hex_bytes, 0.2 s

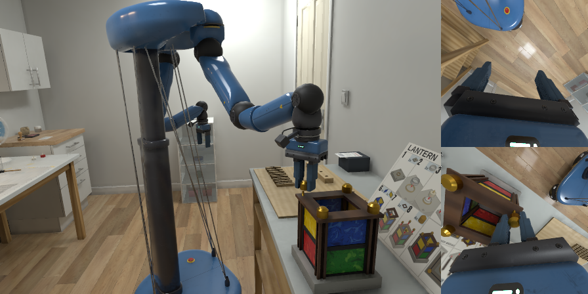R 210 293 735, 0 100 0, -71 0 71, 24. L -121 410 1761, 0 100 0, -51 0 86, 94. Base. Camera 512, -1 24 97, 100 5 0

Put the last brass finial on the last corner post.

83B80A812800800800FFF800800800800800800000800800800
